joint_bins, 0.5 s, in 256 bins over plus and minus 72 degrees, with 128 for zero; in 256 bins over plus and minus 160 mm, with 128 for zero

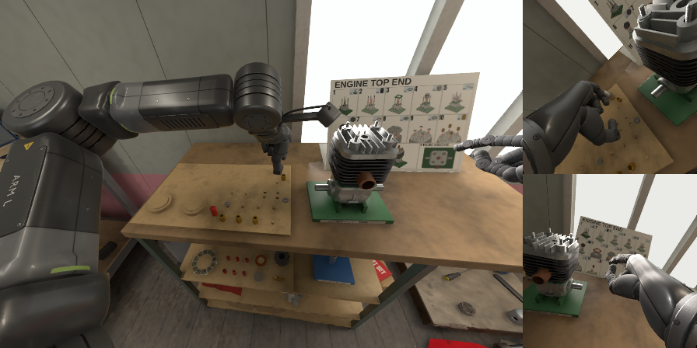R joints -18 117 38 122 -104 24 -110, 528 -192 179, 29 49 -82, 92 9 38, 0, tips 33 78 94, 29 110 121, 5 40 64, -10 38 59, -22 37 55. L joints 132 44 -100 115 79 -84 81, 505 159 139, 0 0 -100, -99 -16 0, 18, tips 17 -24 107, 17 -70 108, 7 -44 74, -10 -40 66, -21 -39 59. Torso joints 170. Base. Head 25 30. Camera 167 38 410, 68 37 -64, 41 -91 -8

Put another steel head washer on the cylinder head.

129 128 128 128 130 129 127 0 128 128 128 128 128 128 128 128 128 128 128 128 128 128 128 117 131 115 139 108 138 142 47 128 128 128 128 128 128 128 128 128 128 128 128 128 128 128 126 128 128 128 128 128
